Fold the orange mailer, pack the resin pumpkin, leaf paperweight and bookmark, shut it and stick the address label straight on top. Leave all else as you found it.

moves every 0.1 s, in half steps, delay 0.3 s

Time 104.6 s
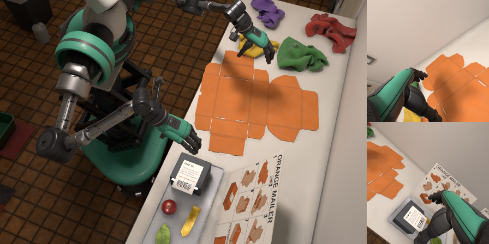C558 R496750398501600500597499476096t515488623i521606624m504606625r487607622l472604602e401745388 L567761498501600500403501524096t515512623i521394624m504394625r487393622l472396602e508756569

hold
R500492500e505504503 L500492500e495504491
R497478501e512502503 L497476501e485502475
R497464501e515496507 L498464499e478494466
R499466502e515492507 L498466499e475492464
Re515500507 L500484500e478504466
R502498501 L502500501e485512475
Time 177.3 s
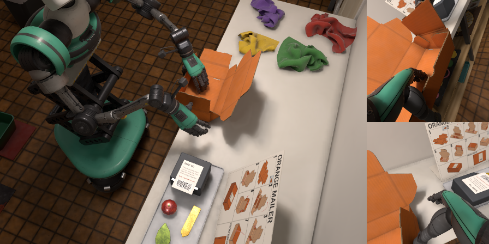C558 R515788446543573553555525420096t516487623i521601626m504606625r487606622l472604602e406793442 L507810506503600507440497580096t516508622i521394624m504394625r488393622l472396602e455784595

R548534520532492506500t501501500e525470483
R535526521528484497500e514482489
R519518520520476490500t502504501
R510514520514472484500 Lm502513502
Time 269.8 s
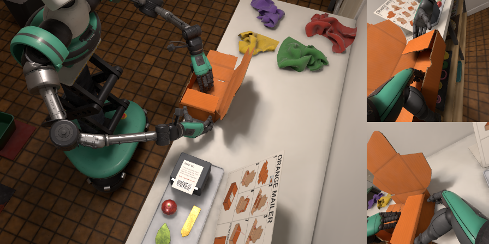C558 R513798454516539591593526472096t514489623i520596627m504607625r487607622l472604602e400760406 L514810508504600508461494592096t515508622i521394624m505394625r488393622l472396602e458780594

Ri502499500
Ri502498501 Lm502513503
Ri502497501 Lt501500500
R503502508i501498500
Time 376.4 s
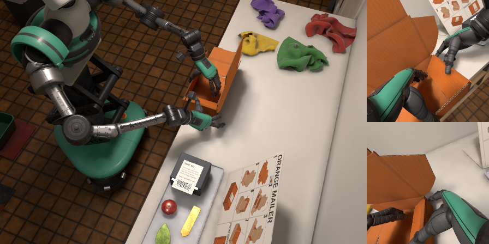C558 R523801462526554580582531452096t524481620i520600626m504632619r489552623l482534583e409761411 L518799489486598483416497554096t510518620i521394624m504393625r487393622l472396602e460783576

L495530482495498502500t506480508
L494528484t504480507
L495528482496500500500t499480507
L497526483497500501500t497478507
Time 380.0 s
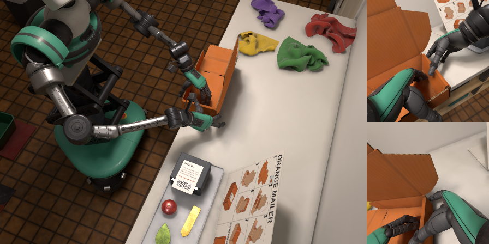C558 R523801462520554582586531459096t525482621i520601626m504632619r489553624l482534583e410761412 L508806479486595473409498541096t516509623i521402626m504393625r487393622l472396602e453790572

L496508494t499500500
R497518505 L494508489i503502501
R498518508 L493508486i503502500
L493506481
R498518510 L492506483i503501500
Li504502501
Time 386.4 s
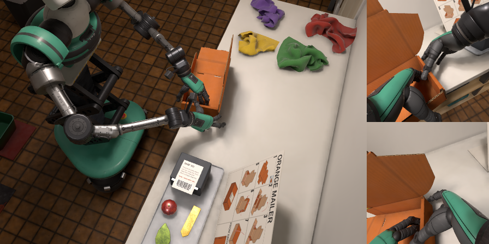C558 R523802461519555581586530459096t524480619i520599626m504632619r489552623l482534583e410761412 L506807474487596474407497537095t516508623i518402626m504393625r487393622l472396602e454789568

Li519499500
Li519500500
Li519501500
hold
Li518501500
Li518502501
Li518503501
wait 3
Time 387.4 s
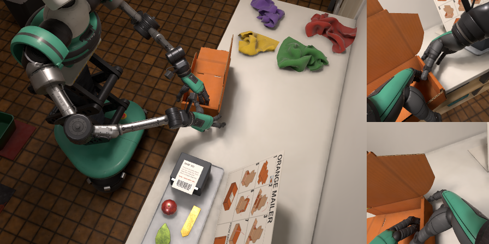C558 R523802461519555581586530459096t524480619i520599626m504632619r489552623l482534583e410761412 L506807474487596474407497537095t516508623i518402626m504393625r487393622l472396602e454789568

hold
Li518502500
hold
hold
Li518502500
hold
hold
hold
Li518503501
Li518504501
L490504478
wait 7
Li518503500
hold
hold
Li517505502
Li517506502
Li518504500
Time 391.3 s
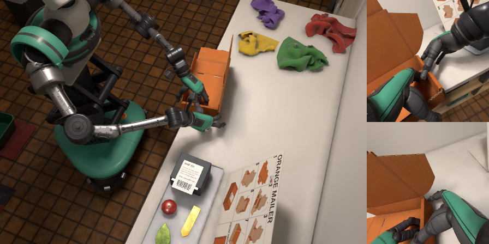C558 R523802461519555581586530459096t524480619i520599626m504632619r489552623l482534583e410761412 L506807474486596474407497537095t516508623i518402626m504393625r487393622l472396602e454789568

Li524481490
Li524480490
Li524480489
Lt499502501
Lt498503501i525479489
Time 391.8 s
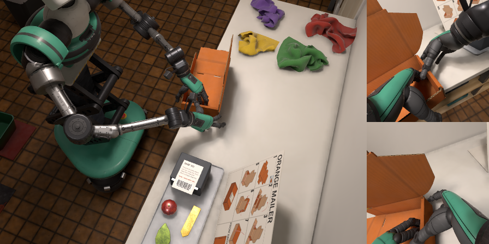C558 R523802461520555581586530459096t523480620i520599626m504632619r489552623l482534583e410761412 L505807474487596474407497537096t517509623i518399625m504393625r487393622l472396602e454789568

Lt498503500i525479488
Li525481489
hold
Lt500496501i525489492
L499496478i524490493
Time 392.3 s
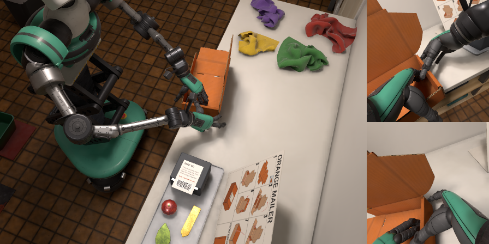C558 R523801461520555581586530459096t523481620i520599626m504632619r489553623l482534583e410761412 L505807473487596474407497537096t515515622i518389622m504393625r487393622l472396602e454789568

L499494478t500497501i524491494
L499490478i523495497
L499488478i523497499
L500484476i522499499e513488495
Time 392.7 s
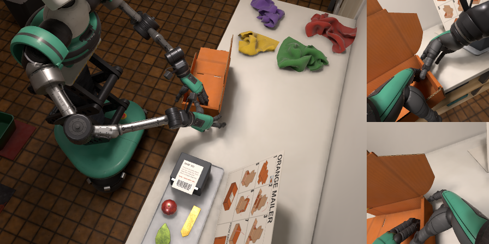C558 R523801461520555581586530459096t523481620i520599626m504632619r489553623l482534583e410761412 L505807473487596474407497537096t515512623i517389621m504393625r487393622l472396602e454789568

L498484477i522499499e518484500
Li522499499
L494486480t501497501i521502501
Li521504502
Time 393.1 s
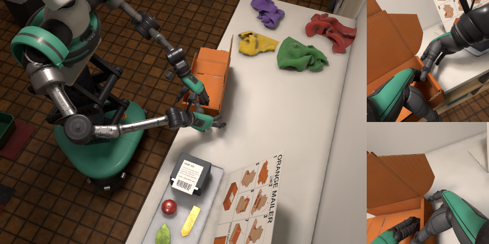C558 R523802461520555581586530459096t523480620i520599626m504632619r489552623l482534583e410761412 L506806473486596475407496537096t515513623i516393623m504393625r487393622l472396602e455788567

Lt501496501i520505502
Li520505501
hold
Lt500497501i520505501
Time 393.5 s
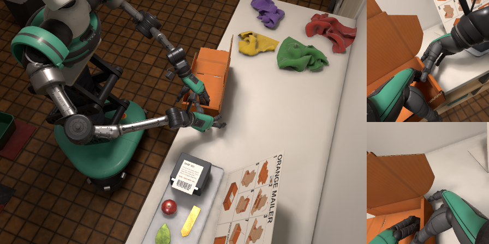C558 R524802461520555581586530459096t523480619i520599626m504632619r489552623l482534583e410761412 L506806472486596475407496537096t515512623i516395624m504393625r487393622l472396602e457787567

Li520506502
Li519508503
Lt499496501
Li519509502
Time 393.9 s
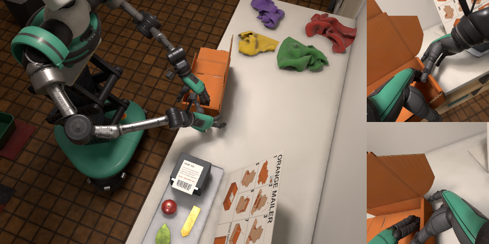C558 R524802461520555581586530459096t523479619i520599626m504632619r489552623l482534583e410761412 L507805472486596475407496537096t516511623i516395624m504393625r487393622l472396602e457787567

hold
Lt499497500i519507501
hold
Li519508502
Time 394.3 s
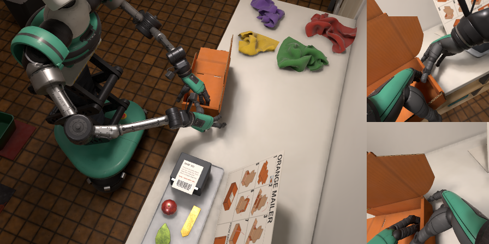C558 R524802461520555581586530459096t523480619i520599626m504632619r489552623l482534583e410761412 L507805472486596475407497537096t515510623i516397625m504393625r487393622l472396602e457787567

L489494482t500499500i518510503
L488494479i518510503
R498522528 L489492477
L488492474
R497522530 L487492472
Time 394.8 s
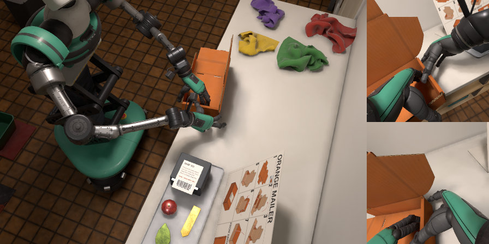C558 R524802461520555581586530459096t523479619i520599626m504632619r489552623l482534583e410761412 L507805472487596474407497537096t515508623i516398625m504393625r487393622l472396602e457787567

L487490472e508492493
L487490472e512488497
R499522530 Lt501500500
Li520506501
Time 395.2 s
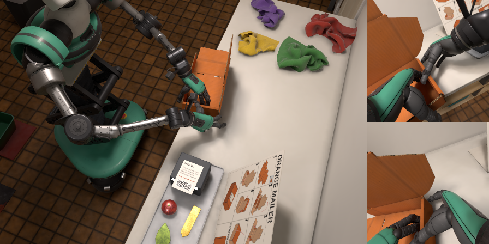C558 R524802461520556581586530459096t523479619i520599626m504632619r489552623l482534583e411761412 L507805471487596475407497537096t515508623i515400625m504393625r487393622l472396602e457787566

L487492476i521505501
hold
hold
Li521506502
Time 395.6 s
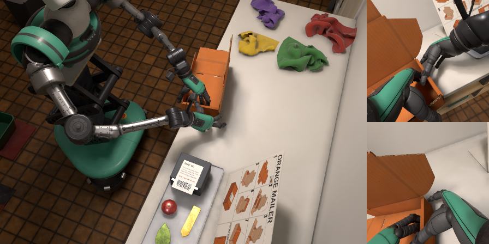C558 R524802461519556581586530459096t523479619i520599626m504632619r489551623l482534583e411761412 L507805471487596475407497536096t515508623i514401625m503393625r487393622l472396602e458785567

Lt501499500
hold
hold
Lt501500500
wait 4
Li521505501
hold
hold
Li521506502m501501500
hold
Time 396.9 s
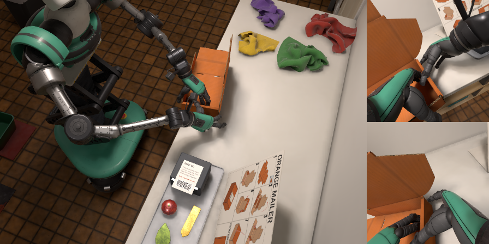C558 R524802461519556581586530459096t523479619i520599626m504632619r489551623l482534583e411761412 L507805471486596475407496536096t516509623i513401625m503393625r487393622l472396602e458785567

Li521507502
Li521506502
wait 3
Li521505501
hold
Li521504501
hold
Li521505501
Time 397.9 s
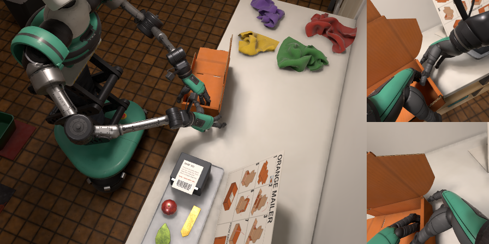C558 R524802461519556581586530459096t523479619i520599626m504632619r489551623l482534583e411761412 L507804471486596475407496536096t516509623i513401625m503393625r487393622l472396602e458785567

hold
Li521507502
hold
Li520509503
hold
Li521508502
hold
Lt500499500i521507501
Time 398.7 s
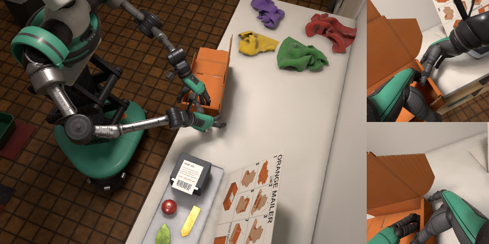C558 R524802461519556581586530459096t523479619i520599626m504632619r489551623l482534583e411761412 L507804471487596475407496536096t516509623i513401625m503393625r487393622l472396602e458785567

Li521506501
hold
Li520508502
Li520509503
hold
Li520510502
Li520508502
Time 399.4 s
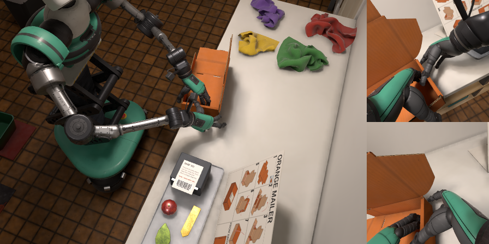C558 R524802461519556581586530459096t523479619i520599626m504632619r489551623l482534583e411761412 L507805471487596475407496536096t516509623i513401625m503393625r487393622l472396602e458785567

R499520530504498502500
R501520531506498507500 L485492475
R503518532506500511500 L486492474
R503518532507500514500 L487492472
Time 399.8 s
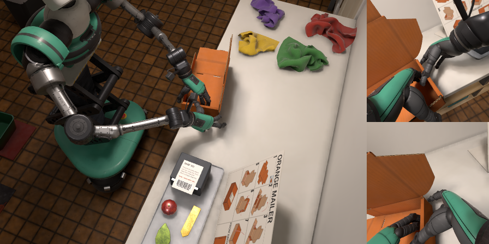C558 R524802461519556581586530459096t523479619i520599626m504632619r489551623l482534583e411761412 L507804471487596475407497536096t516509623i513402625m503393625r487393622l472396602e458785567

R502516534507498510500 L487492472i521507502
R500516533t491506502 L487492472i522506502e508490497
Rt489502500 Lt498499501e511488501
Rt487499498
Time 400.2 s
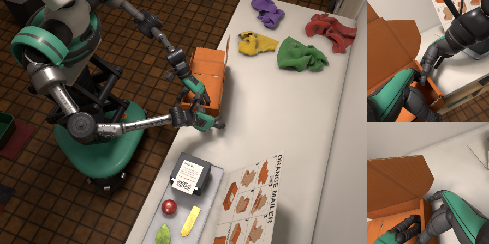C558 R524802461514556581582539459096t516477618i520599626m504632619r489552623l482534583e413760413 L507804470487596475407497536096t517509622i512403625m503392625r487393622l472396602e458785566

Rt486501498 Li523505502
Rt486503499 Lt498495501i523504501
Rt487505500 Lt497495501
Li524503501
